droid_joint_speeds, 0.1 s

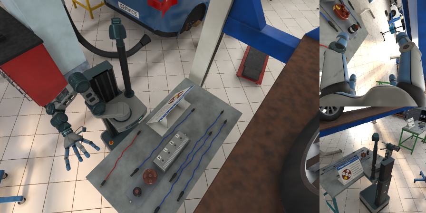R joints 127 -36 -2 130 -73 17 31, 267 -383 314, 91 -6 -40, 8 -95 32, 160, tips 0 -93 158, 93 0 158, 0 93 158, -93 0 158. Torso joints 585. Base. Camera 735 -269 1363, -36 37 -86, 67 74 4

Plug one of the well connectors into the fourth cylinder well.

[-0.04, -0.01, -0.11, -0.04, 0.03, 0.04, 0.13, 0.00, 0.000, 0.060, 0.000, -0.060, 0.000, 0.000, 0.000, -0.060, 0.000, 0.060, 0.000, 0.000, 0.000, 0.000, 0.000, 0.00]
